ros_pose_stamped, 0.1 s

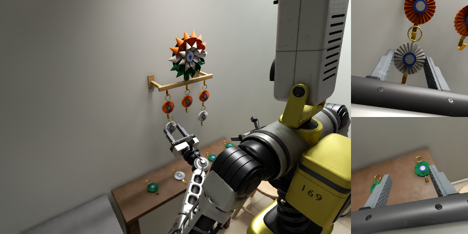R 413 -262 139, 82 -9 -57, -11 -99 0, 68. L 465 138 314, 94 1 33, 1 -100 0, 54. Camera -161 530 801, 72 -47 -50, -55 -83 -1
right_pose: {position: {x: 0.4129, y: -0.2619, z: 0.1387}, orientation: {x: 0.885, y: -0.047, z: 0.462, w: 0.025}}
right_gripper: {position: 0.0682}
left_pose: {position: {x: 0.4648, y: 0.1384, z: 0.3144}, orientation: {x: -0.580, y: -0.001, z: -0.815, w: 0.003}}
left_gripper: {position: 0.0542}

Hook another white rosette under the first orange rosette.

right_pose: {position: {x: 0.4129, y: -0.2618, z: 0.1387}, orientation: {x: 0.885, y: -0.047, z: 0.462, w: 0.025}}
left_pose: {position: {x: 0.4809, y: 0.1383, z: 0.3142}, orientation: {x: -0.572, y: 0.001, z: -0.821, w: 0.001}}
left_gripper: {position: 0.0496}
